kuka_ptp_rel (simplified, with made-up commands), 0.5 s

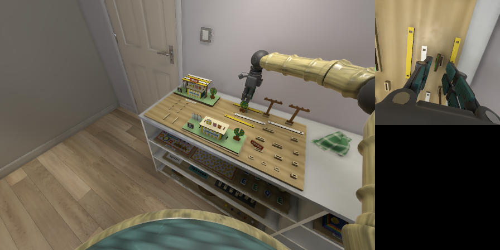R joints 105 31 66 66 109 81 -28, 947 -245 132, 0 0 -100, 86 -51 0, 34. Torso joints 578. Base. Head 9 44. Camera 132 12 630, 71 11 -69, 15 -99 0

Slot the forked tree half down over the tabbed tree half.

PTP_REL {A1 -0.65, A2 -0.15, A3 -0.09, A4 -0.19, A5 -0.07, A6 -0.53, A7 -0.18}
GRIP(22.0)
